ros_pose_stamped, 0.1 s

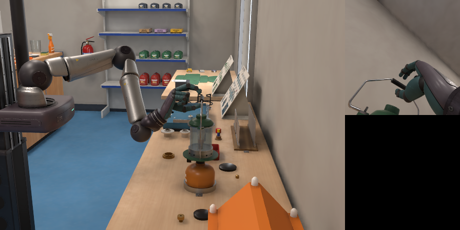R 649 -20 333, 100 -1 5, -5 -2 100, 35, tips 15 22 125, 24 72 126, 6 72 125, -10 41 61, -22 39 55. Base. Camera 679 -1325 632, -9 96 -27, 100 9 0
pose: {position: {x: 0.6489, y: -0.0199, z: 0.3331}, orientation: {x: 0.494, y: 0.481, z: 0.513, w: 0.511}}
gripper: {position: 0.0350}
thumb: {thumb_x: 0.0147, thumb_y: 0.0216, thumb_z: 0.1246}
index: {index_x: 0.0237, index_y: 0.0716, index_z: 0.1256}
middle: {middle_x: 0.0061, middle_y: 0.0717, middle_z: 0.1252}
ring: {ring_x: -0.0100, ring_y: 0.0410, ring_z: 0.0606}
little: {little_x: -0.0218, little_y: 0.0395, little_z: 0.0551}
base: {forward: 0.0000, left: 0.0000, turn_left: 0.000}

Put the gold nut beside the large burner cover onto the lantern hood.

pose: {position: {x: 0.6350, y: -0.0191, z: 0.3334}, orientation: {x: 0.494, y: 0.480, z: 0.514, w: 0.511}}
gripper: {position: 0.0356}
thumb: {thumb_x: 0.0149, thumb_y: 0.0218, thumb_z: 0.1246}
index: {index_x: 0.0234, index_y: 0.0723, index_z: 0.1257}
middle: {middle_x: 0.0060, middle_y: 0.0726, middle_z: 0.1254}
ring: {ring_x: -0.0100, ring_y: 0.0415, ring_z: 0.0637}
little: {little_x: -0.0208, little_y: 0.0388, little_z: 0.0582}
